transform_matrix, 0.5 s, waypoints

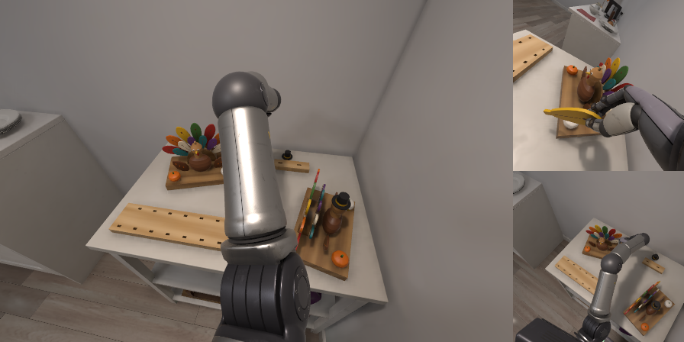R 262 -616 1016, 8 26 -96, 97 -26 1, 1, tips 12 31 104, 21 44 106, 6 46 105, -9 36 47. Base. Head -78 45. Camera 67 -83 1455, 15 -69 -71, -98 -21 0
matrix: 0.249 0.965 0.082 0.262 0.928 -0.262 0.264 -0.616 0.276 0.010 -0.961 1.016; gripper: 0.001; thumb: 0.012 0.031 0.104; index: 0.021 0.044 0.106; middle: 0.006 0.046 0.105; ring: -0.009 0.036 0.047
base: 0.000 0.000 0.000
head: -1.357 0.785

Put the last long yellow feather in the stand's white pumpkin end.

matrix: 0.541 0.799 0.262 0.232 0.728 -0.601 0.330 -0.678 0.421 0.012 -0.907 1.010; gripper: 0.000; thumb: 0.016 0.047 0.098; index: 0.018 0.036 0.103; middle: 0.005 0.040 0.102
